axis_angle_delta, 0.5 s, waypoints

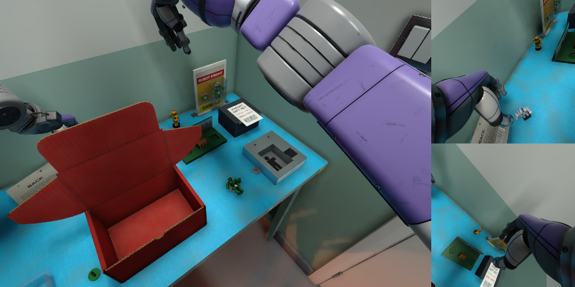R 661 1 354, -2 -32 -95, 89 43 -16, 43, tips 15 18 125, 24 76 126, 7 75 126, -10 40 66. L 563 305 140, -13 0 -99, -99 1 13, 47, tips 15 -16 124, 24 -78 126, 6 -78 125, -10 -40 66. Base. Head -8 47. Camera 147 -11 557, 68 -10 -73, -14 -99 0

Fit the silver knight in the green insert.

right position: 0.0 0.0 -0.2; rotation: -0.34 0.80 0.49 0.6; gripper: 4.3; thumb: 0.1 0.0 0.0; index: 0.0 0.0 0.0; middle: 0.0 -0.1 0.0; ring: 0.0 0.0 0.0
left position: -0.1 -0.3 -3.0; rotation: 0.41 0.72 0.56 0.3; gripper: 4.2; thumb: 0.0 -0.2 0.0; index: 0.0 0.2 0.0; middle: 0.1 0.3 0.0; ring: 0.0 0.1 0.0
base: 0.0 0.0 0.0
